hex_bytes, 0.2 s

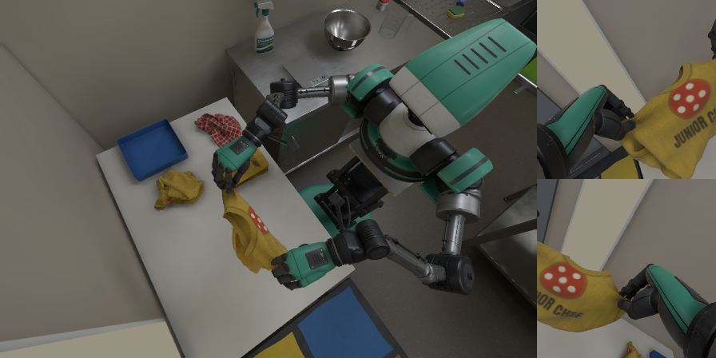R -76 641 282, -26 88 -41, -67 -47 -58, 1, tips 17 34 124, 22 51 126, 5 50 126, -13 47 122, -28 49 109. L 54 642 85, -47 88 -6, 81 46 36, 1, tips 17 -34 124, 21 -51 126, 3 -49 126, -12 -47 122, -28 -49 110. Base. Camera 1916, 5 90 43, 100 -5 0

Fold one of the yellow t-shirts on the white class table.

7EA7DB89380E7FF801FFF8008008008008008008008008008008008008008008007E48258847E37F6801FFF800800800800800800800800800800800800800800800800800800
